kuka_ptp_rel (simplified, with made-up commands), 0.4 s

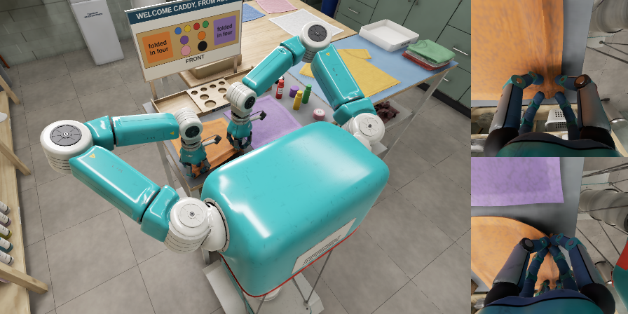R joints 116 36 -88 118 109 -72 -30, 316 -29 42, 0 0 -100, -65 76 0, 2, tips 0 -8 123, 11 0 124, 0 7 124, -11 0 123. L joints 103 57 -85 133 -80 75 -43, 319 142 15, -1 -1 -100, -75 -66 1, 28, tips 0 20 123, 22 0 123, 0 -21 123, -22 0 123. Torso joints 327. Base. Camera -200 326 747, 52 -35 -78, -53 -85 2

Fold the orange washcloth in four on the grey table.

R: GRIP(0.0)
L: PTP_REL {A1 0.04, A2 -0.13, A3 0.03, A4 0.03, A5 0.01, A6 0.00, A7 0.16}
L: GRIP(14.0)
L: SET_thumb({thumb_x 0.0, thumb_y -6.6, thumb_z 0.2})
L: SET_index({index_x -5.6, index_y 0.0, index_z 0.1})
L: SET_middle({middle_x 0.0, middle_y 4.6, middle_z 0.0})
L: SET_ring({ring_x 5.2, ring_y 0.0, ring_z 0.0})
